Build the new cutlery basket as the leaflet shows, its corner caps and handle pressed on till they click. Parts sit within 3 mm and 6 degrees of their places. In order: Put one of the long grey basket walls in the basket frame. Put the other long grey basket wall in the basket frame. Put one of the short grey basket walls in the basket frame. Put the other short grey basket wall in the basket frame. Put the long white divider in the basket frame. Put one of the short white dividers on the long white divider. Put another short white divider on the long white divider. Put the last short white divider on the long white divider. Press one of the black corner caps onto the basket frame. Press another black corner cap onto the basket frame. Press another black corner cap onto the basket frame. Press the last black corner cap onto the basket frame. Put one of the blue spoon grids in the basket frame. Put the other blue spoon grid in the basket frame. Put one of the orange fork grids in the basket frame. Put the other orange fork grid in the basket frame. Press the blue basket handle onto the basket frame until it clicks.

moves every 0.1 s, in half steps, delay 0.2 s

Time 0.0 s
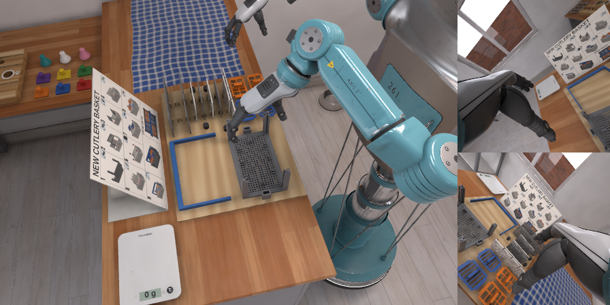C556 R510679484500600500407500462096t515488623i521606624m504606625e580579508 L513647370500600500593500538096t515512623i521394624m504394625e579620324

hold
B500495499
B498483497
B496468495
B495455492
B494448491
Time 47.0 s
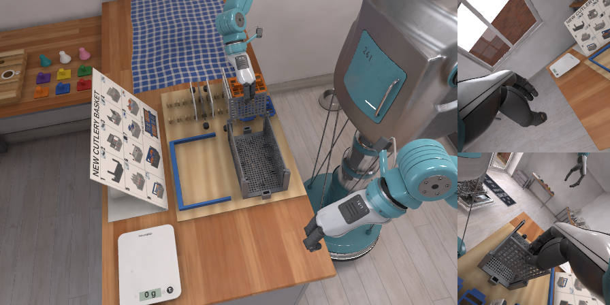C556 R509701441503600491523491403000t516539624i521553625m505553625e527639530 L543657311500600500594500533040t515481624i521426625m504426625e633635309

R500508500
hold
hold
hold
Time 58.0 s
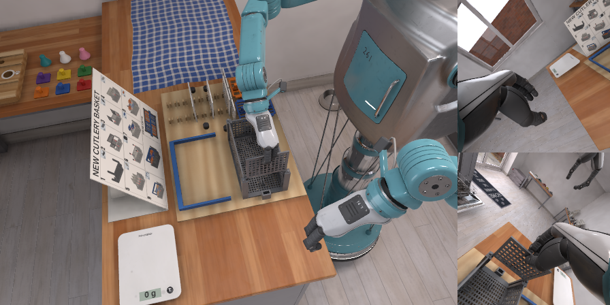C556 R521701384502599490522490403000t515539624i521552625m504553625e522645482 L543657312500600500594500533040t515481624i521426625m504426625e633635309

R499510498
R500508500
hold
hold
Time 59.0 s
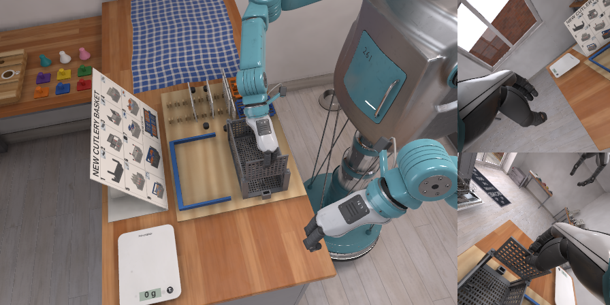C556 R520704384501599490521490403000t515539624i521552625m504553625e522647481 L543657312500600500594500533040t515481624i521426625m504426625e633635309

R500568500e510540493
R500568500e512542492
R500560500e512540492
R500548500498498501500e509530493
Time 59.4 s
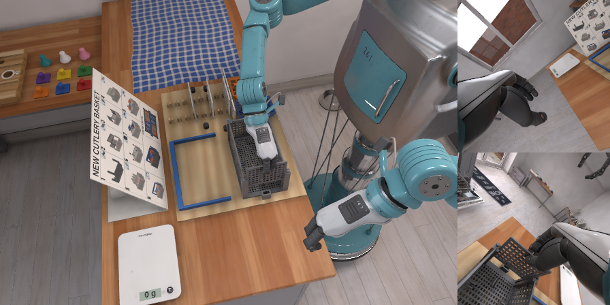C556 R520716384501599490521490403000t515539624i521552625m504553625e524654480 L543657312500600500594500533040t515481624i521426625m504426625e633635309

R500536500
R500524500500500500500
R500516500
R500508500
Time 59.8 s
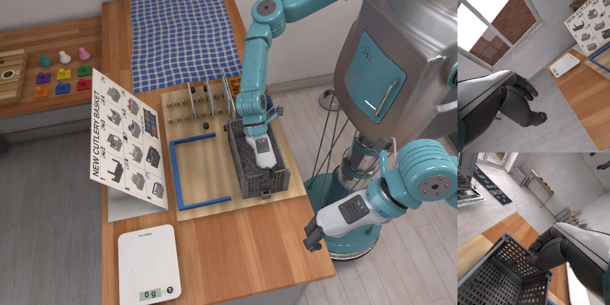C556 R521726384501599489522489403000t515539624i521552625m504553625e526660479 L543657311500600500594500533040t515481624i521426625m504426625e633635309

hold
hold
R500500500t501514495i499492497m500495497
Rt500505498i500497499m500498499
Rt500499500i500501500m500501500
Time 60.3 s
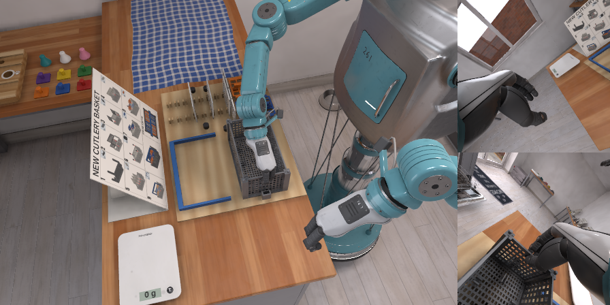C556 R520727384501599489522489403000t515539624i521552625m504553625e526660478 L543657312500600500594500533040t515481624i521426625m504426625e633635309

Rt500499500i500501500m500501500
Rt500498500i500502500m500502500
Rt500498500i500502500m500503500
Rt500495500i500506500m500506500
Rm500506500
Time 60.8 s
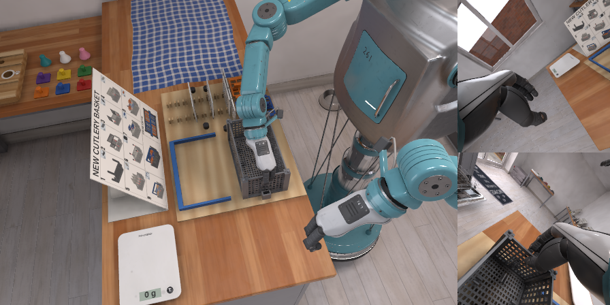C556 R520727384501599489522489403004t515536624i521555625m504555625e526660478 L543657312500600500594500533040t515481624i521426625m504426625e633635309

Rt500498500
Ri500502500
R500498500
R500482500
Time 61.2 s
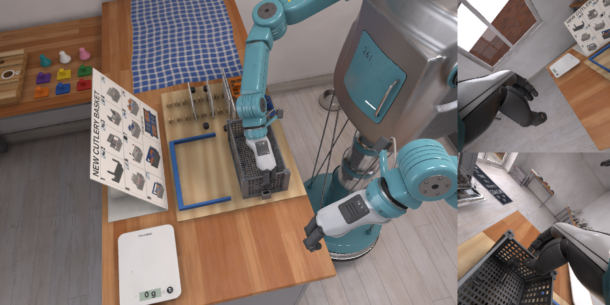C556 R520727384501599489522489403013t515532624i521560625m504561625e526660478 L543657312500600500594500533040t515481624i521426625m504426625e633635309

R499464504500502500500t500498500i500502500m500502500
R491452526500512500500
R482450553500522500500
R475462578500536500500e475436580
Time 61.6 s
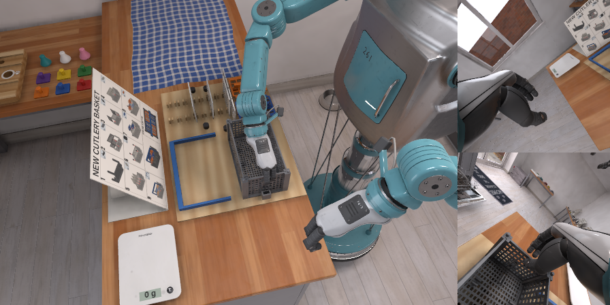C556 R520722385501599489520489403015t515532624i521562625m504562625e524656482 L543657311500600500594500533040t515481624i521426625m504426625e633635309

R473478595501546498500e482440590
R474488599501554498500e494472595
R475494595501558498500e505508598
R474496589499560498500e514524592
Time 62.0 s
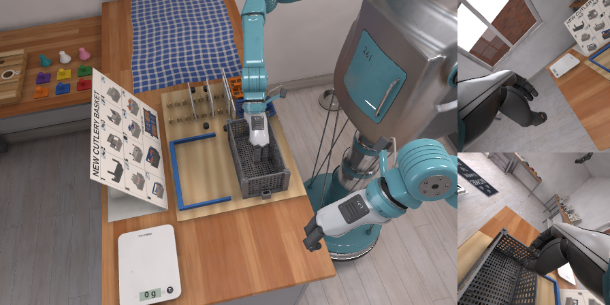C556 R515715402498599490493490401017t515531624i521563625m504563625e520645501 L543657312500600500594500533040t515481624i521426625m504426625e633635309

R473498587499562498500
R472498585500562500500
R472502585502560499500
R472504585502560499500
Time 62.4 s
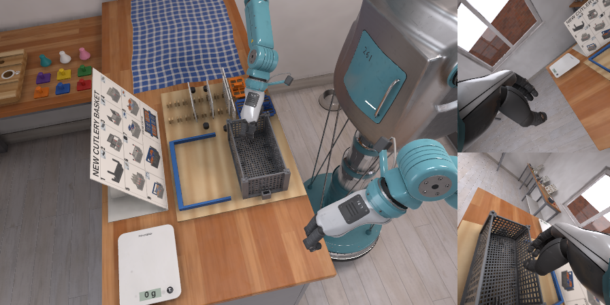C556 R509714421495599491451490413017t515531624i521563625m504563625e524651519 L543657312500600500594500533040t515481624i521426625m504426625e633635309

R473506587502560499500e520508546
R472508591500560500500
R471510594499558498500
R473516587501548498500
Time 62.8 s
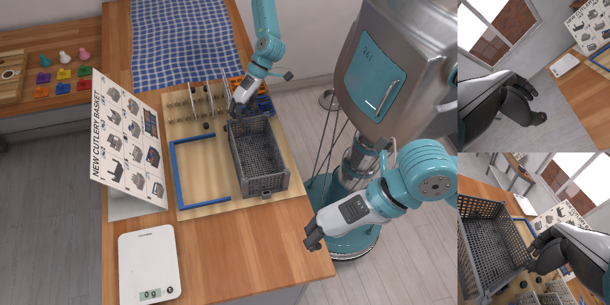C556 R503715440492600495419490443017t515531624i521563625m504563625e529654530 L543657312500600500594500533040t515481624i521426625m504426625e633635309

R478522575502536499500
R483526555502526499500
R488526537500518500500
R493524521500510500500e503502503
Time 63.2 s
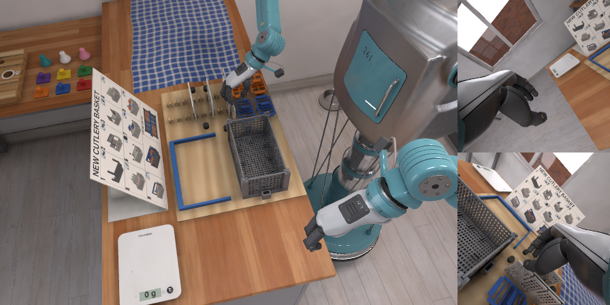C556 R498719457492600497405491472017t515531624i521563625m504563625e533656537 L543657312500600500594500533040t515481624i521426625m504426625e633635309

R498520509500504500500
R498514501
R499510498
hold
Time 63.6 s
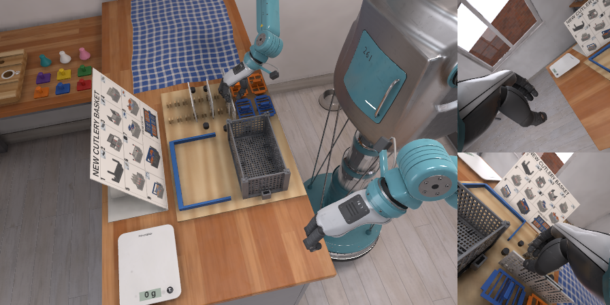C556 R497723461491600497403491478017t515531624i521563625m504563625e534656538 L543657312500600500594500533040t515481624i521426625m504426625e633635309

hold
hold
R500514500502502499500
R498526501
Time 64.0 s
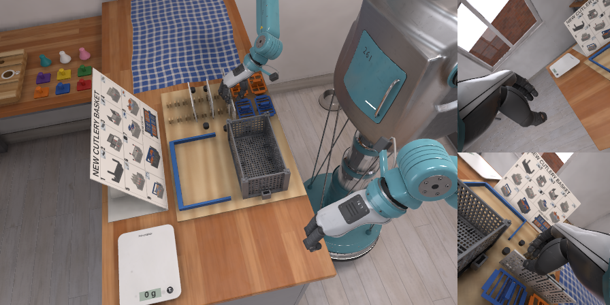C556 R497724461492600498403491478017t515531624i521563625m504563625e534657537 L543657312500600500594500533040t515481624i521426625m504426625e633635309

R496532501
R496530499
R499524498
R500516500
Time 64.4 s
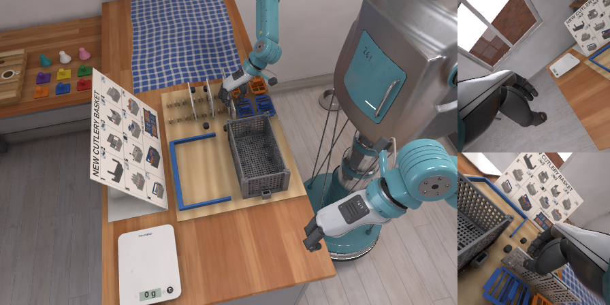C556 R496730461492600499403492479017t515531624i521563625m504563625e534660536 L543657312500600500594500533040t515481624i521426625m504426625e633635309

R500510500
R498506501
hold
R500502500
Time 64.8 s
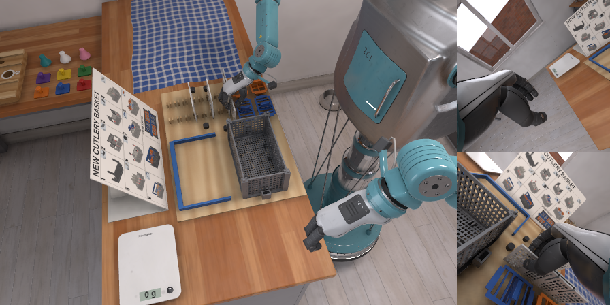C556 R496733461492600498403492479017t515531624i521563625m504563625e534661535 L543657312500600500594500533040t515481624i521426625m504426625e633635309

Rt500501501i500498500m500497500
Rt500504501i500495500m500495500
Rm500495500
Rt500506500i500495500m500495500
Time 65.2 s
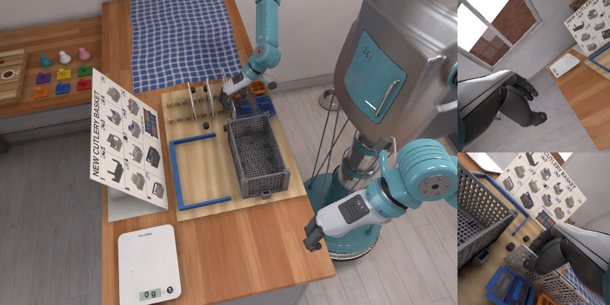C556 R496733461492600498403492479014t515532625i521561625m504561625e534661535 L543657312500600500594500533040t515481624i521426625m504426625e633635309

Rt500506500i500495500m500495500
Rt500506500i500495500m500495500
Rt500506500i500495500m500495500
Rt500506498i499496499m500498499
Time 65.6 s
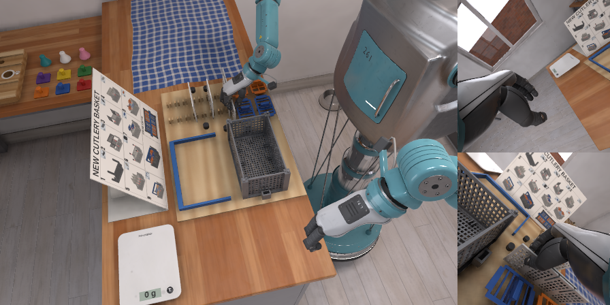C556 R496733461492600498403492479002t515538625i521555626m504555626e534661535 L543657312500600500594500533040t515481624i521426625m504426625e633635309

Rt502518492i499490495m500495496
Rt503528486i498483491m501491494
Rt504530484i498481490
Rt504529486m501490495
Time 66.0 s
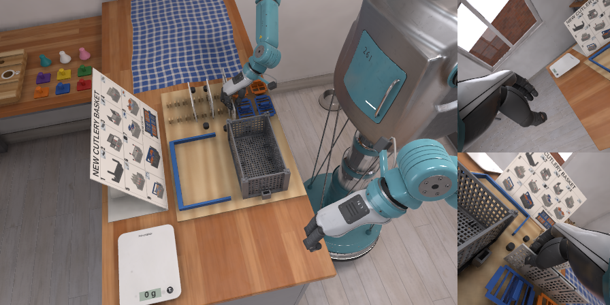C556 R496733461492600498403492479000t515540624i521553625m504554625e534661535 L543657312500600500594500533040t515481624i521426625m504426625e633635309

R500498500
R500488500
R500480500i496482491
R502476499
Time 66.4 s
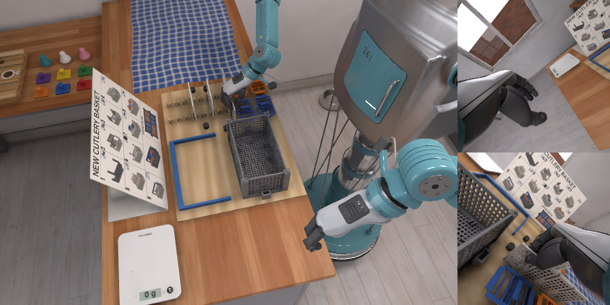C556 R496732461492600499403492479000t516540624i523553625m505554625e534661535 L543657312500600500594500533040t515481624i521426625m504426625e633635309

R502474501
R502478501
R502484499
R500488500
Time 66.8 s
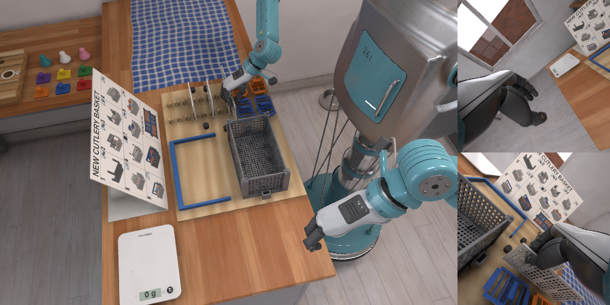C556 R496727461492600498403492479000t516540624i523553625m505554625e534659537 L543657312500600500594500533040t515481624i521426625m504426625e633635309

R500492500
hold
hold
hold
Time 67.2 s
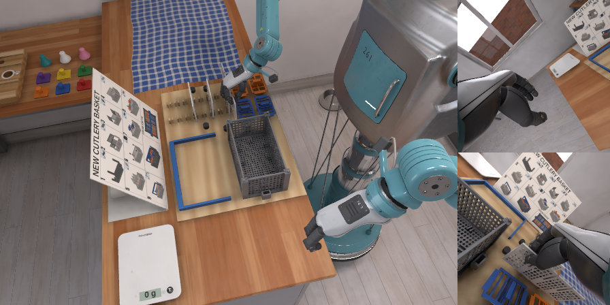C556 R497725461492600498403492479000t516540624i523553625m505554625e534658537 L543657312500600500594500533040t515481624i521426625m504426625e633635309

R500482500
R500458500e495476506
R501430496e493466504
R504414486e489462499
R514414461502502501500
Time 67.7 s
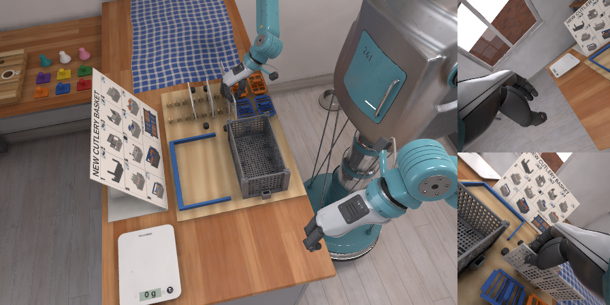C556 R497719461492600498403491479000t516540624i523553625m505554625e533654538 L543657312500600500594500533040t515481624i521426625m504426625e633635309

R520426434
R527444413
R531460404502500499500e459494400
R533474399502500501500e464496388
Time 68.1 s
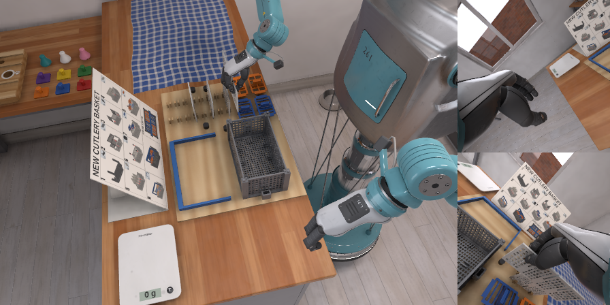C556 R500703451491600499402491480000t516540624i523553625m505554625e527650527 L543657312500600500594500533040t515481624i521426625m504426625e633635309

R535480396502502501500e473498383
R535488396502502501500
R534490394502500501500
R535496396502500501500
